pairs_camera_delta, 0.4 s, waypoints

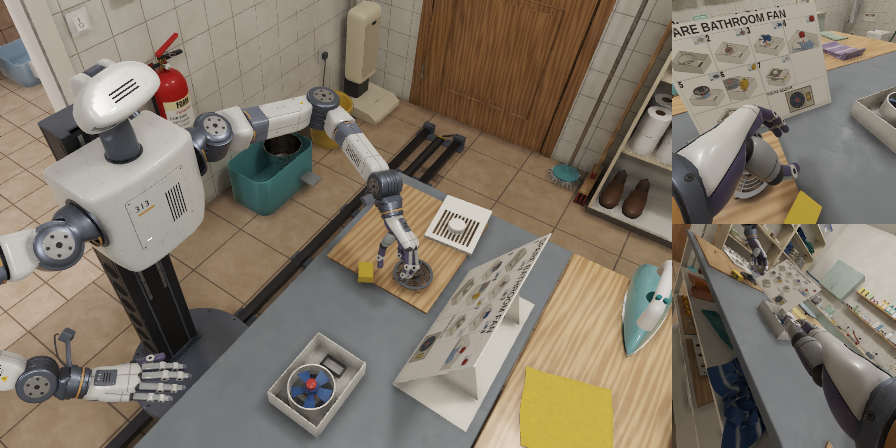R -401 359 1103, 37 58 73, 92 -36 -18, 29, tips 55 104 74, 27 143 97, 5 153 102, -17 142 101, -40 123 85. L 144 118 1323, -28 90 33, -77 -42 48, 52, tips 15 -14 124, 24 -80 125, 6 -81 125, -10 -40 66, -22 -39 59. Base. Camera 1156, 2 -68 -74

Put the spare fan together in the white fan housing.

R: position x=+0 y=+0 z=+0 grip=+1 thumb thumb_x=+1 thumb_y=+0 thumb_z=+0 index index_x=+0 index_y=+0 index_z=+0 middle middle_x=+0 middle_y=+0 middle_z=+0 ring ring_x=+0 ring_y=+3 ring_z=-4 little little_x=-1 little_y=+1 little_z=+0 | L: position x=+38 y=-38 z=+43 rotation rx=-4.5 ry=-21.8 rz=-17.4 grip=+1 thumb thumb_x=+0 thumb_y=+0 thumb_z=+0 index index_x=+0 index_y=+0 index_z=+0 ring ring_x=+0 ring_y=+0 ring_z=+0 little little_x=+0 little_y=+0 little_z=+0 | base forward=+0 left=+0 turn_left=+0.0
